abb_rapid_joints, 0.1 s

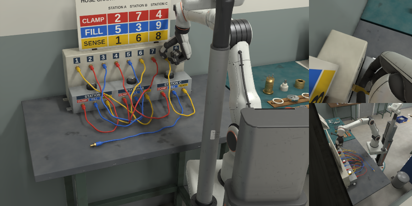R joints -17 22 79 -20 75 81, 704 241 171, 15 67 -72, 23 -74 -64, 0, tips 22 52 153, 26 81 156, 9 64 89, -15 61 79, -31 60 72. Torso joints 451. Base. Camera -1064 387 926, 87 -5 -49, -5 -100 2
MoveAbsJ [-16.5,21.8,78.5,-19.8,75.0,80.6], vmax, fine, tool0;
g_MoveTo 0.0;
Set_thumb [21.9,52.4,153.3];
Set_index [25.8,81.4,155.6];
Set_middle [9.3,64.3,88.9];
Set_ring [-14.7,61.4,79.5];
Set_little [-31.3,59.7,72.3];
Set_torso [450.7];
Set_base [0.0,0.0,0.0];

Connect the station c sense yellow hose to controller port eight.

MoveAbsJ [-16.7,22.8,76.8,-20.0,75.5,79.9], vmax, fine, tool0;
Set_thumb [28.0,71.8,143.6];
Set_index [30.0,62.3,145.2];
Set_middle [9.4,63.9,89.3];
Set_ring [-14.6,61.2,79.5];
Set_little [-30.4,59.2,72.8];
Set_base [0.1,0.1,0.0];
